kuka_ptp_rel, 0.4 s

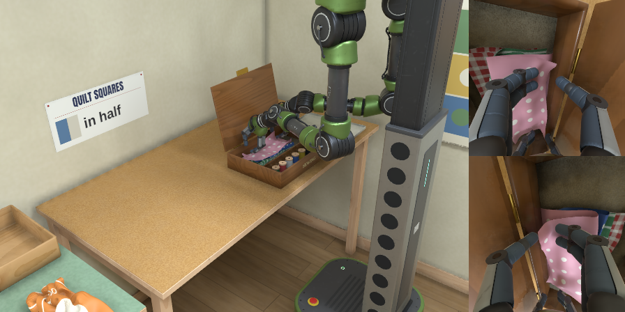R joints -24 -10 101 -37 -37 -137, 521 -96 71, 37 -1 -93, -93 0 -37, 27, tips 0 -23 145, 12 21 146, -12 21 146. L joints -24 -9 101 -35 -37 -139, 522 90 76, 37 -1 -93, 93 -1 37, 27, tips 0 23 145, 12 -21 146, -12 -21 146. Torso joints 739. Base. Camera -557 1440 965, 58 -66 -48, -77 -64 -4

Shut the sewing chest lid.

R: PTP_REL {A1 -0.07, A2 -0.14, A3 1.44, A4 0.93, A5 -1.08, A6 -1.17}
R: GRIP(27.3)
L: PTP_REL {A1 0.06, A2 0.03, A3 1.09, A4 0.89, A5 -0.87, A6 -1.12}
L: GRIP(27.4)
